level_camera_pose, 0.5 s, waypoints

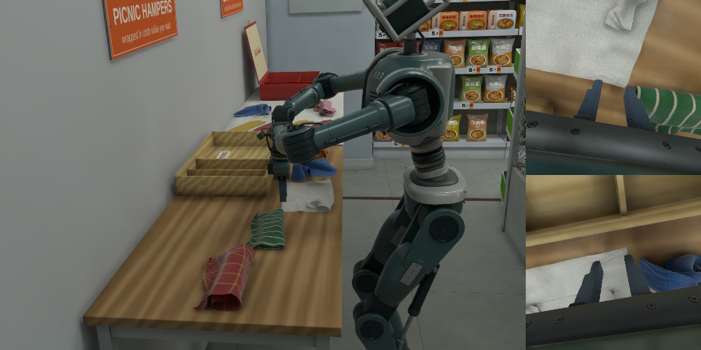R 52 657 1858, 0 100 -1, 9 1 100, 32. L 37 660 1646, 1 100 0, -9 0 -100, 32. Base. Camera 706, -1 34 94, 100 4 0
R513664714500600499509501600032 L509665662501600500491500400032 B500500500

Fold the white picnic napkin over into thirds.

R512665715500600499509501600028 L508665662501600500491500400028
